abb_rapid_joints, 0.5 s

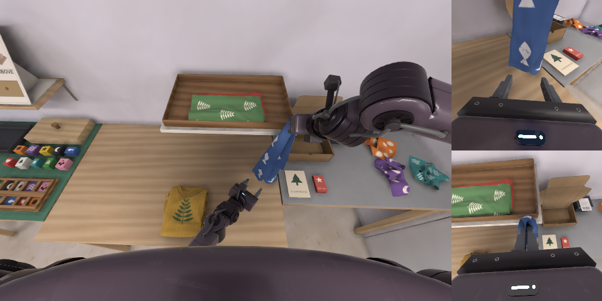R joints 98 67 -89 136 -77 -32 155, 488 -218 1264, 69 0 -72, 0 -100 0, 2. L joints -12 -7 -29 76 -5 -8 -16, 442 -125 908, 69 -56 -46, -63 -77 -1, 61. Torso joints 944. Base. Head 0 55. Camera 126 -3 1644, 57 0 -82, 0 -100 0
T_ROB_R: MoveAbsJ [98.4,66.6,-88.7,136.2,-76.9,-32.2,155.5], vmax, fine, tool0;
T_ROB_R: g_MoveTo 2.4;
T_ROB_L: MoveAbsJ [-12.3,-7.1,-29.2,76.0,-4.5,-7.8,-15.9], vmax, fine, tool0;
T_ROB_L: g_MoveTo 60.5;
Set_torso [943.6];
Set_base [0.0,0.0,0.0];
Set_head [0.0,55.0];

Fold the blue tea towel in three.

T_ROB_R: MoveAbsJ [98.3,66.6,-88.8,136.2,-76.8,-32.4,155.4], vmax, fine, tool0;
T_ROB_R: g_MoveTo 0.0;
T_ROB_L: MoveAbsJ [-7.6,-0.6,-42.3,75.3,7.2,-6.0,-3.6], vmax, fine, tool0;
T_ROB_L: g_MoveTo 61.5;
Set_torso [944.5];
Set_base [-0.1,-0.1,0.0];
